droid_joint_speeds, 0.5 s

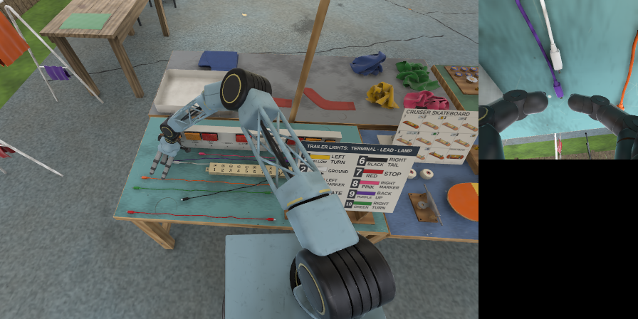R joints -17 79 35 73 -46 27 -99, 703 560 896, 6 31 -95, -95 32 5, 24, tips 0 -25 158, 30 123 158, 0 22 160, -30 125 156. Torso joints 770. Base. Head -2 57. Camera 12 203 1908, 55 -2 -84, -3 -100 0

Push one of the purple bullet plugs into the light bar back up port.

[-0.04, 0.14, 0.02, -0.17, 0.00, 0.04, -0.07, 0.85, 0.000, 0.000, 0.000, 0.000, 0.000, 0.000, 0.000, 0.000, 0.000, 0.000, 0.000, 0.000, 0.000, 0.000, 0.000, 0.000, 0.00, 0.00]
